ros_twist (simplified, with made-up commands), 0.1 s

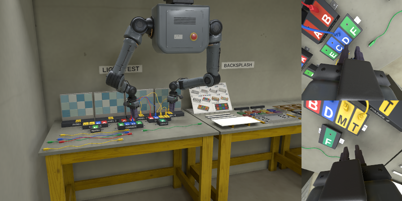R 390 -96 109, 8 6 -99, 62 -78 1, 22. L 317 235 108, 12 -13 -98, -84 -54 -3, 22. Base. Camera -1344 529 595, 95 -24 -21, -25 -97 -2

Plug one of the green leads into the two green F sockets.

right_twist: {linear: {x: -0.083, y: -0.158, z: -0.036}, angular: {x: -0.48, y: 0.53, z: 0.77}}
right_gripper: {position: 0.022}
left_twist: {linear: {x: -0.061, y: -0.061, z: -0.031}, angular: {x: 0.69, y: 0.30, z: -0.39}}
left_gripper: {position: 0.022}
cmd_vel: {linear: {x: 0.000, y: 0.000}, angular: {z: 0.00}}
